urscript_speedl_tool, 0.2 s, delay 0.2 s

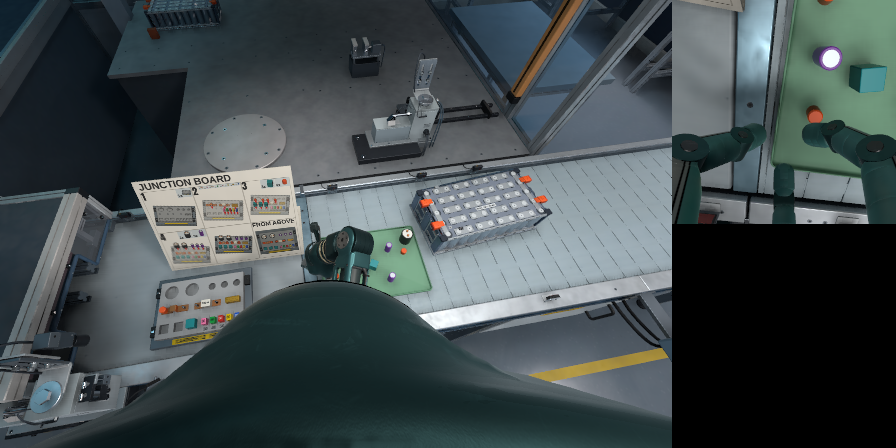R -32 775 279, -1 100 0, 98 1 -22, 35, tips 0 -26 152, 23 13 152, -22 13 152. Base. Camera 855, 0 87 50, 100 0 0

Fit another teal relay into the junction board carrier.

speedl(in_tool([0.114, 0.161, 0.000, 0.01, 0.00, 0.21]), a=5)
rq_move(194)
set_thumb([0.000, 0.000, 0.000])
set_index([0.000, 0.000, 0.000])
set_middle([0.000, 0.000, 0.000])
set_base([0.000, 0.000, 0.00])
